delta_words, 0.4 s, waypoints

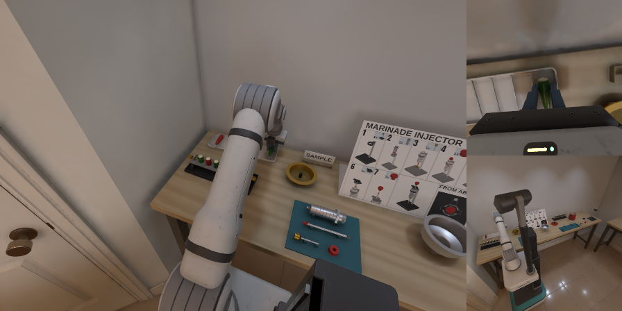R 185 661 758, 9 98 19, 92 0 -40, 23. Base. Head -67 43. Camera 693, 0 68 73, 100 0 0

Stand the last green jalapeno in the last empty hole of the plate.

R left 8 up 31 near 52 ccw 9 close 3 B500500500
